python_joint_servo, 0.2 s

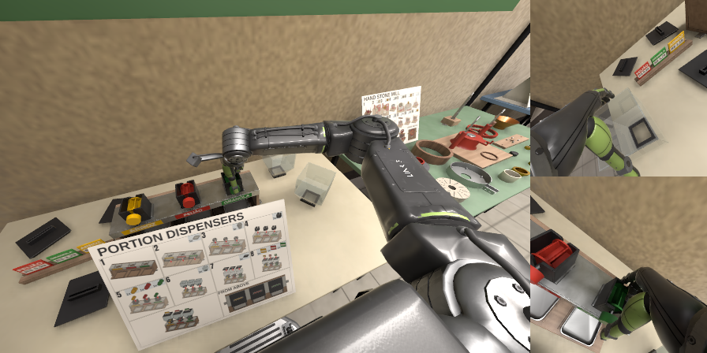R joints 90 31 -93 102 57 -76 75, 529 -75 179, -7 0 -100, 100 1 -7, 65, tips 15 -8 124, 15 101 125, 6 43 74, -10 40 66, -22 39 60. L joints 73 100 -91 73 123 -43 -42, 349 675 136, -1 0 -100, -100 0 1, 96, tips 15 29 113, 21 -121 115, 4 -121 116, -12 -121 113, -28 -117 92. Torso joints 404. Base. Head -21 45. Camera 98 -27 616, 66 -26 -70, -37 -93 0
right.servo_j([1.565, 0.535, -1.629, 1.774, 0.996, -1.333, 1.311])
right.gripper.move(0.065)
right.move_thumb(0.015, -0.008, 0.124)
right.move_index(0.015, 0.101, 0.125)
right.move_middle(0.006, 0.043, 0.074)
right.move_ring(-0.010, 0.040, 0.066)
right.move_little(-0.022, 0.039, 0.060)
left.servo_j([1.279, 1.747, -1.593, 1.269, 2.143, -0.757, -0.733])
left.gripper.move(0.096)
left.move_thumb(0.015, 0.029, 0.113)
left.move_index(0.021, -0.121, 0.115)
left.move_middle(0.004, -0.121, 0.116)
left.move_ring(-0.012, -0.121, 0.113)
left.move_little(-0.028, -0.117, 0.092)
torso.move(0.404)
base.move(0.000, 0.000, 0.000)
head.move(-0.375, 0.782)

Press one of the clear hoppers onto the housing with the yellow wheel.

right.servo_j([1.565, 0.536, -1.629, 1.775, 0.996, -1.333, 1.311])
right.move_thumb(0.016, -0.008, 0.124)
right.move_index(0.014, 0.102, 0.125)
right.move_little(-0.021, 0.039, 0.060)
left.servo_j([1.276, 1.747, -1.604, 1.270, 2.154, -0.744, -0.741])
left.move_thumb(0.015, 0.026, 0.115)
left.move_index(0.021, -0.115, 0.119)
left.move_middle(0.004, -0.116, 0.120)
left.move_ring(-0.012, -0.114, 0.117)
left.move_little(-0.028, -0.113, 0.096)
